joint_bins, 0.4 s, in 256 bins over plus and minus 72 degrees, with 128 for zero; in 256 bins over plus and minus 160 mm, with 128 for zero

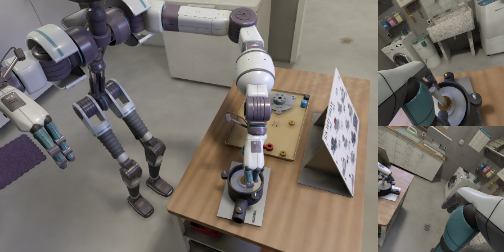R joints 103 94 -42 126 -88 88 -146, 496 -455 1293, 0 0 -100, 100 0 0, 119, tips 21 -14 152, 30 130 154, 6 130 155. L joints 107 33 -97 87 88 -40 6, 799 -19 903, -8 -10 -99, -65 76 -3, 31, tips 24 -21 135, 25 -91 135, 9 -54 87. Torso joints 463. Base. Camera 1124 -569 1795, -52 49 -69, 76 64 -12

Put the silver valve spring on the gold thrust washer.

128 128 128 128 128 128 128 255 128 128 128 128 128 128 128 128 128 132 129 128 129 130 125 129 61 128 126 128 128 128 128 128 128 130 128 128 128 128
